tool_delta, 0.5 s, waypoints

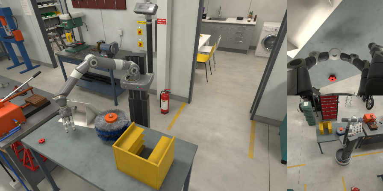R -721 1072 1223, -1 100 0, 44 1 -90, 29, tips 0 -28 158, 30 102 173, 0 24 160, -30 101 174. Base. Camera 1192, -2 55 84, 100 4 0

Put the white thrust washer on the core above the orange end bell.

R589569438500501490485t500503499i500499501m500495498r500500500 B500500500
